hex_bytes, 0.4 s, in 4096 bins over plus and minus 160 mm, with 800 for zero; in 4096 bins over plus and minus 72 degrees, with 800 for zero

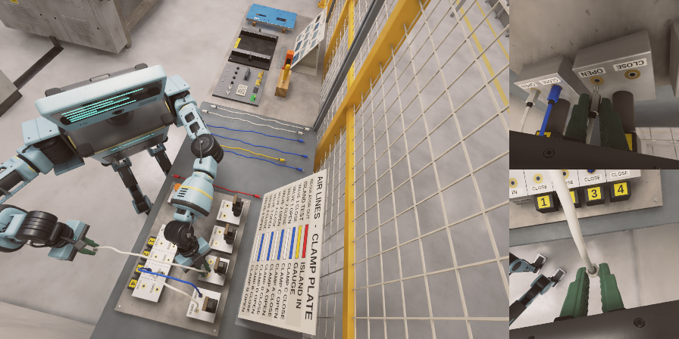R -448 901 196, 27 96 -4, -13 -1 -99, 15. L -72 965 142, 39 82 -42, 74 0 67, 15. Base. Camera 1062, 10 85 52, 99 -11 0

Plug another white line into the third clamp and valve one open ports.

800800800800800800FFF82F7F38617FA7F3803FFF800800800
